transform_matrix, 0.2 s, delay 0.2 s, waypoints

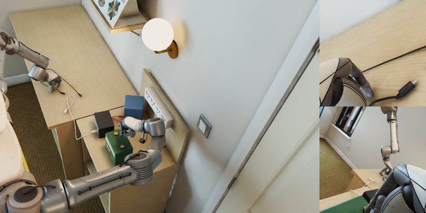R 603 108 919, -23 26 -94, -39 86 33, 0, tips 22 47 87, 19 49 133, 6 47 80, -11 43 71. L 456 720 765, 0 0 -100, -83 -55 0, 13, tips 16 -30 122, 18 -71 123, 7 -47 80, -11 -43 71. Base. Camera 124 -706 2153, 45 52 -73, 83 -54 13
right matrix: -0.891 -0.393 -0.226 0.603 -0.444 0.858 0.258 0.108 0.093 0.330 -0.939 0.919; gripper: 0.000; thumb: 0.022 0.047 0.087; index: 0.019 0.049 0.133; middle: 0.006 0.047 0.080; ring: -0.011 0.043 0.071
left matrix: 0.551 -0.834 -0.001 0.456 -0.834 -0.551 0.004 0.720 -0.004 -0.001 -1.000 0.765; gripper: 0.013; thumb: 0.016 -0.030 0.122; index: 0.018 -0.071 0.123; middle: 0.007 -0.047 0.080; ring: -0.011 -0.043 0.071
base: 0.000 0.000 0.000

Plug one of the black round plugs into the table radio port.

right matrix: -0.891 -0.393 -0.226 0.602 -0.444 0.858 0.258 0.108 0.093 0.330 -0.939 0.918; thumb: 0.023 0.048 0.087; index: 0.019 0.050 0.134
left matrix: 0.594 -0.803 0.050 0.467 -0.801 -0.596 -0.056 0.700 0.075 -0.007 -0.997 0.775; middle: 0.007 -0.047 0.081
base: 0.000 0.000 -0.001
